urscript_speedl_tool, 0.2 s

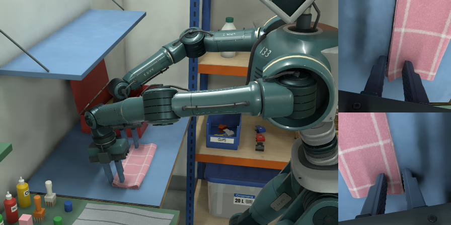R -129 784 1417, 17 99 -3, -97 17 17, 24. L -159 781 1201, 21 98 -4, 96 -21 -18, 24. Base. Camera 799, 0 42 91, 100 0 0

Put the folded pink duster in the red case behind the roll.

speedl(in_tool([-0.001, -0.008, 0.001, 0.02, -0.01, 0.00]), a=5) # right
rq_move(212) # right
speedl(in_tool([0.001, 0.003, 0.006, 0.00, 0.00, 0.00]), a=5) # left
rq_move(211) # left
set_base([0.000, 0.000, 0.00])
